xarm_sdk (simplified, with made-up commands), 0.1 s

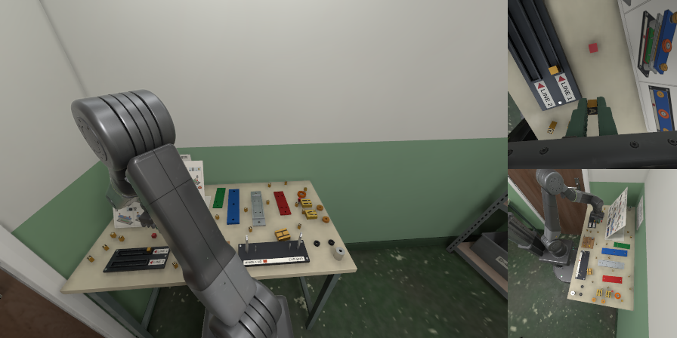R 399 318 87, 0 0 -100, 97 -23 1, 12. Base. Camera -81 -4 678, 83 -6 -56, -7 -100 0
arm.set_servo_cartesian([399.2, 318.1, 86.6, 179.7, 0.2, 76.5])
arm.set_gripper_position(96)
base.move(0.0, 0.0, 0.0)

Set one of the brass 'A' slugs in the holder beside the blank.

arm.set_servo_cartesian([373.1, 359.1, 84.9, 180.2, 0.0, 83.7])
arm.set_gripper_position(0)
base.move(0.0, 0.1, 0.0)
